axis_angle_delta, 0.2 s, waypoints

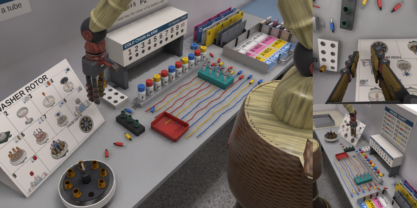R 713 8 166, 11 -1 -99, 10 100 0, 29. Base. Camera 175 729 871, 29 -70 -65, -93 -38 0

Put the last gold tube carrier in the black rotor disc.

position: 2.9 -5.6 -0.3; rotation: -0.06 -0.11 -0.99 5.0
base: 0.0 0.0 0.0
